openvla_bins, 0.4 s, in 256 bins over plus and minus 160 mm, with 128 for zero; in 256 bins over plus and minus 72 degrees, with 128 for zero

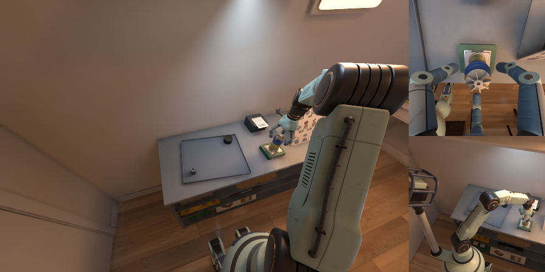R 425 5 765, 1 65 76, 98 15 -13, 79, tips 0 -46 146, 42 24 147, -41 24 146. Base. Camera 1515, 0 -67 -74

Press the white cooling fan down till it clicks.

128 120 119 126 128 128 144 128 127 128 128 128 128 128 128 128 128 128 128
